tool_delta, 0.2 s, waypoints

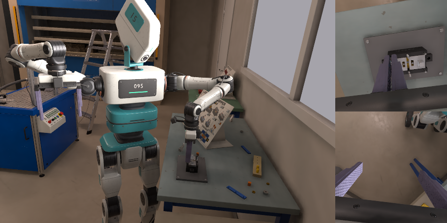R -410 354 887, 0 100 0, 90 0 43, 128. L 134 602 1006, 0 100 0, 8 0 100, 4. Base. Camera 678, 2 33 94, 100 -6 0

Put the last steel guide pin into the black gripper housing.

R500500500 L500500503500500500496 B500500500
